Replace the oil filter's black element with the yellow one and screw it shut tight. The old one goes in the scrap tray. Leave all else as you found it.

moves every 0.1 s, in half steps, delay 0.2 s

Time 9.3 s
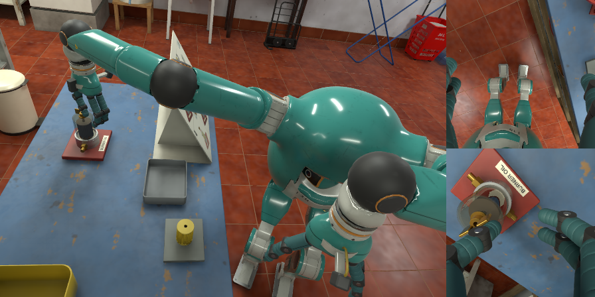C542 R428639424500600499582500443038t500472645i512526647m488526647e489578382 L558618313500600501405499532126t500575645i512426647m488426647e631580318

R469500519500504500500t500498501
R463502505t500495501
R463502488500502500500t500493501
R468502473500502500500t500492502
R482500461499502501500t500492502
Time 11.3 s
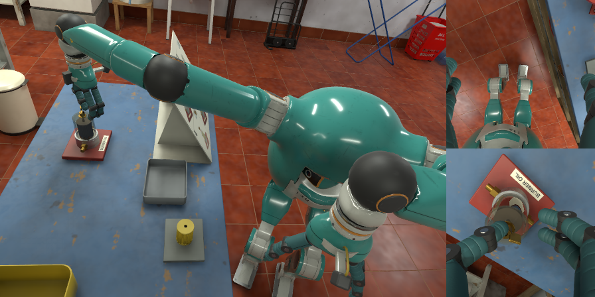C542 R422639430501600500576500435032t500478644i512526647m488526647e484580389 L559618313499600501405499532126t500575645i512426647m488426647e631580318

R501498458t500497500
R516498462499502501500
R529500475t500503500
R536500491500502500500t500505500
R532500508t500506499
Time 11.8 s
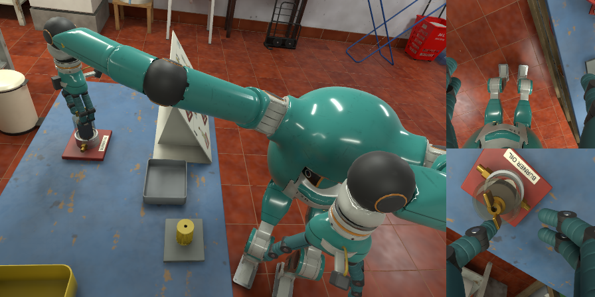C542 R420639422500600500574500433043t500466646i512526647m488526647e485581386 L558618313500600501405499532126t500575645i512426647m488426647e631580318

R526498522501502499500t500506499
R518498533501504499500t500505499
R504500538
R487502535t500501500
R473502526500504500500
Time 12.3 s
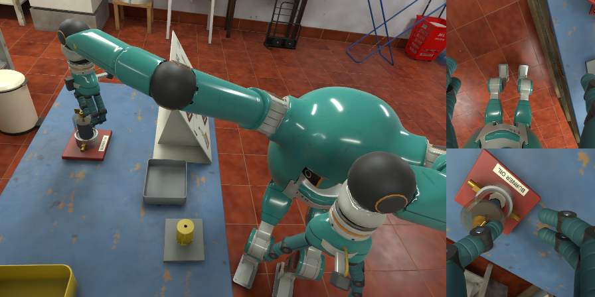C542 R428639424500600500573500432036t500473645i512526647m488526647e489579382 L558618313500600501405499532126t500575645i512426647m488426647e631580318

R464502512t500497501
R462502498t500495501
R465500484499502501500t500493502
R472500468499502501500t500492501
R485500462t500495501
